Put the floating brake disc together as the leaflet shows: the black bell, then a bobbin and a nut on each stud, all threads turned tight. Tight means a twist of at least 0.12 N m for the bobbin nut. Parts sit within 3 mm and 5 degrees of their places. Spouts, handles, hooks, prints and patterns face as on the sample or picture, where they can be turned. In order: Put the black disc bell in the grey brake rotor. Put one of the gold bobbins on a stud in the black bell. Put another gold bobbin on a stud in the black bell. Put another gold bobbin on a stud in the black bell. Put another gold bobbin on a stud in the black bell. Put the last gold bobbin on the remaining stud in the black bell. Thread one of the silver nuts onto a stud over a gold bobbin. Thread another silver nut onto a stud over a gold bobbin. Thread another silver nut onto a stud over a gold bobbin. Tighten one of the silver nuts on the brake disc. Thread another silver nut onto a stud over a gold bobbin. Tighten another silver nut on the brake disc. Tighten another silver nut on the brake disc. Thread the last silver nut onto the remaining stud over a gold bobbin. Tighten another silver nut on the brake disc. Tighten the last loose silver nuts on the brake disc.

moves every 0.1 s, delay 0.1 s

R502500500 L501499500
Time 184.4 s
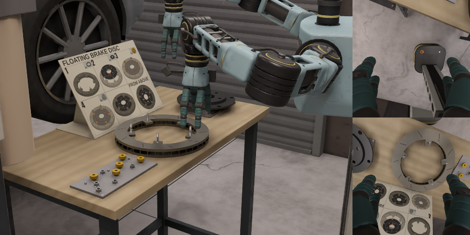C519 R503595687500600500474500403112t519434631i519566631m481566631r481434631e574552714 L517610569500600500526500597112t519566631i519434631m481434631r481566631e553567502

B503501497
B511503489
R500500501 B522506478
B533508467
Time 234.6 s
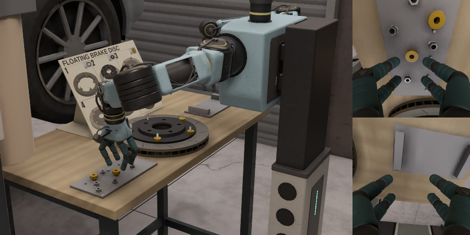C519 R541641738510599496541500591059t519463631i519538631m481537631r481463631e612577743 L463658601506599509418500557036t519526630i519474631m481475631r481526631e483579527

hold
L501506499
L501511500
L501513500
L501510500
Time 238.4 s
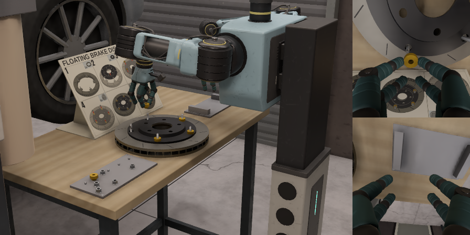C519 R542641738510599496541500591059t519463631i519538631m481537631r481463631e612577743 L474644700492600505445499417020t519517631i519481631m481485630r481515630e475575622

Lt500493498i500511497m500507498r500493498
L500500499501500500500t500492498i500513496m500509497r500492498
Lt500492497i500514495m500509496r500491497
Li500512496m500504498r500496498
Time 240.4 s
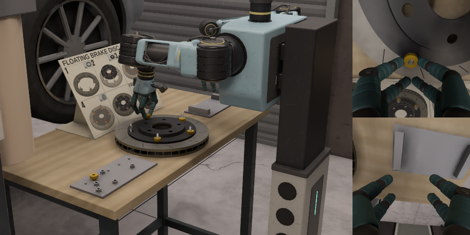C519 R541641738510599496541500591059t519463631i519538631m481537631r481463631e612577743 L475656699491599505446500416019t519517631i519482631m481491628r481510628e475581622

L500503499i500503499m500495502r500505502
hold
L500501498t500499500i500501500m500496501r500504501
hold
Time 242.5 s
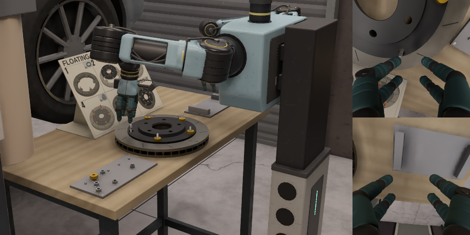C519 R541641738510599496541500591059t519463631i519538631m481537631r481463631e612577743 L460644655489599502496501400032t519524631i519476631m481477631r481523631e460568577

L478500417499472499500e512502427
L478500417499472499500e519506429
L478501418499471499500e526509430
L479501418499472500500
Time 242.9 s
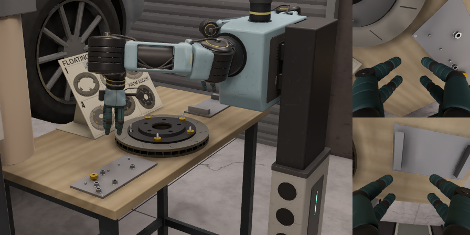C519 R541641738510599496541500591059t519463631i519538631m481537631r481463631e612577743 L452644626490599498530501404032t519524631i519476631m481477631r481524631e466570550

L480506419498472500500
L481513422498473500500
L483524432498476500500
L487532446499481500500
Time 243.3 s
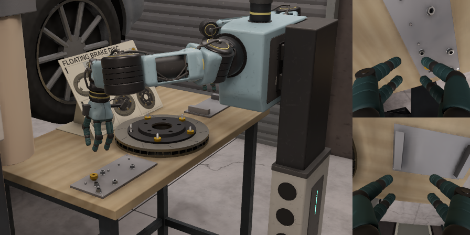C519 R541641738510599496541500591059t519463631i519538631m481537631r481463631e612577743 L444647598492600495560501420032t519524631i519476631m481477631r481524631e479576531

L492531465499488500500
L496524481
L499513493
hold
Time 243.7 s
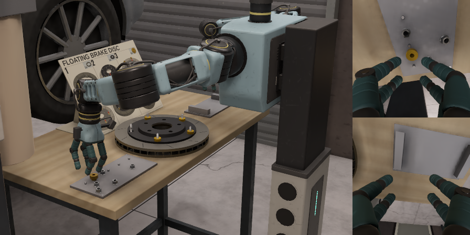C519 R541641738510599496541500591059t519463631i519538631m481537631r481463631e612577743 L441657587493600493570500429032t519524631i519476631m481477631r481524631e482579528

hold
hold
L501502500500499500500
L501505500
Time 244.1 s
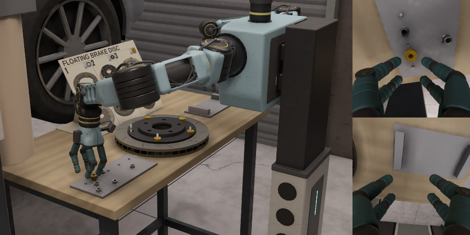C519 R541641738510599496541500591059t519463631i519538631m481537631r481463631e612577743 L441658586493599493570500429032t519524631i519476631m481477631r481524631e482579528

L501508500
L501509500
L501509500
L501507499
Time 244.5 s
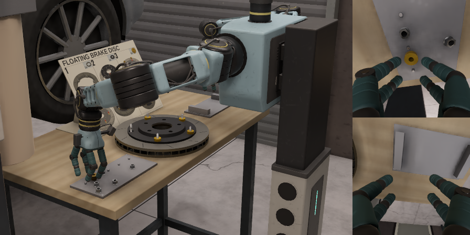C519 R541641738510599496541500591059t519463631i519538631m481537631r481463631e612577743 L441662587493599493571500429032t519524631i519476631m481477631r481524631e481579529

L501505499
hold
hold
hold
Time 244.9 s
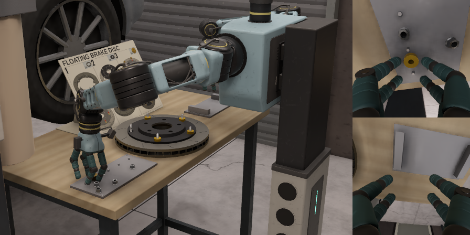C519 R541641738510599496541500591059t519463631i519538631m481537631r481463631e612577743 L441663587493599493571500429032t519524631i519476631m481477631r481524631e480579529

L501499500t500494500i500506500m500505500r500495500
hold
Lt500494500i500506500m500505500
L501499500t500496499i500505499m500505499r500496499
Lt500489495i500517493m500516494r500484494
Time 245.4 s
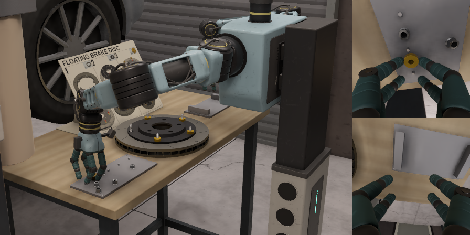C519 R541641738510599496541500591059t519463631i519538631m481537631r481463631e612577743 L441663587493599493571500429021t519518632i519481632m481482631r481519631e480579529

L501498500t500483492i500527487m500525488r500475488
L501494500t500485494i500524489m500520491r500480491
L502487502500501500500t500490497i500517493m500507497r500493497
L504476511500502500500t500497500i500504499m500503500r500497500
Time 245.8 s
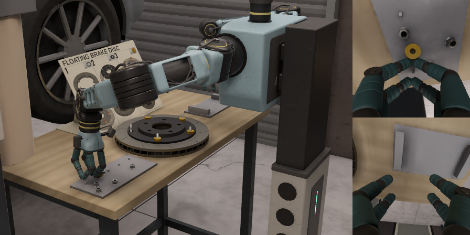C519 R541641738510599496541500591059t519463631i519538631m481537631r481463631e612577743 L441661587493599493571500429000t519508627i519496625m481494626r481506626e481579529

L506465523500504501500t500509504i500487506m500488505r500511505
L510461541500507501500
L512464551500509500500
L509477539500507500500
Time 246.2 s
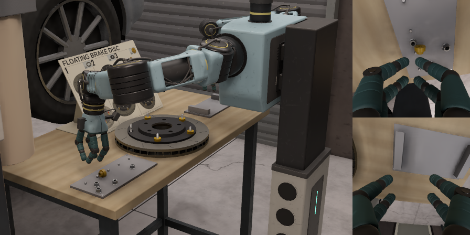C519 R541641738510599496541500591059t519463631i519538631m481537631r481463631e612577743 L444648599491599493565500424014t519516631i519486631m481485631r481515630e476576533

hold
hold
Li500499500
L502500498t500505500i500495500m500496500r500505500
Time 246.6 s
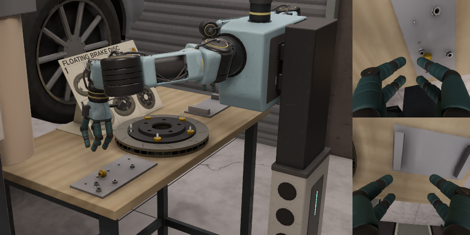C519 R541641738510599496541500591059t519463631i519538631m481537631r481463631e612577743 L445646604491599494563500422017t519517631i519484631m481483631r481517631e474575536

L506502495503496497500t500509500i500490500m500491500r500509500
L512506490506491493500i500491500
L519516484510487489500r500506500
L522526480513486487500
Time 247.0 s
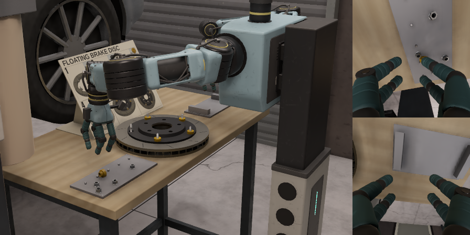C519 R541641738510599496541500591059t519463631i519538631m481537631r481463631e612577743 L449648601499600499569500428034t519525631i519475631m481475631r481525631e477577532

L517527484510489490500
L510522491
L504513497
L501506500
